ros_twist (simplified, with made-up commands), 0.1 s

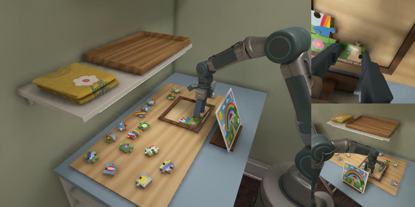R 574 -94 41, -1 1 -100, 24 -97 -1, 57. Base. Camera 80 747 694, 60 -59 -54, -71 -71 -1

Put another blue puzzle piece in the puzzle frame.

twist: {linear: {x: 0.005, y: 0.000, z: 0.053}, angular: {x: 0.01, y: 0.01, z: 0.09}}
gripper: {position: 0.057}
cmd_vel: {linear: {x: 0.000, y: 0.000}, angular: {z: 0.00}}
